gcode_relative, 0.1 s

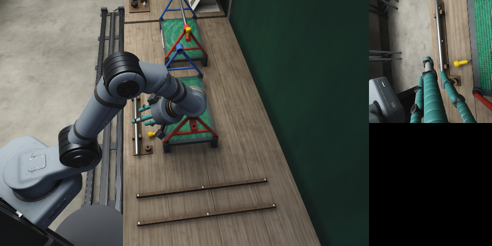R 437 -113 150, -7 71 -70, 93 -21 -30, 50. Base. Camera 7 -566 944, 51 31 -81, 53 -85 1

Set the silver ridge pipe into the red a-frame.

G91 G1 X10.4 Y12.1 Z-3.7 A-1.4 B0.1 C4.5 S49.9
